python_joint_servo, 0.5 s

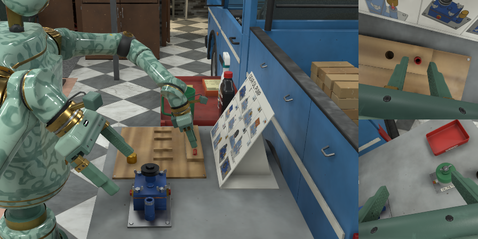R joints -5 61 53 141 121 -127 -98, 352 -430 345, 68 -2 -73, -15 -98 -12, 110. L joints 86 44 -105 97 -138 70 43, 541 234 67, 34 0 -94, -2 -100 -1, 34. Torso joints 379. Base. Camera 438 -1152 763, 3 91 -40, 100 -3 1
right.servo_j([-0.086, 1.070, 0.930, 2.455, 2.105, -2.210, -1.712])
right.gripper.move(0.110)
left.servo_j([1.507, 0.768, -1.833, 1.687, -2.401, 1.219, 0.746])
left.gripper.move(0.034)
torso.move(0.379)
base.move(0.000, 0.000, 0.000)

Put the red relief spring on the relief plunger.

right.servo_j([-0.085, 1.070, 0.929, 2.455, 2.104, -2.210, -1.712])
left.servo_j([1.481, 0.753, -1.833, 1.663, -2.420, 1.202, 0.765])
left.gripper.move(0.031)
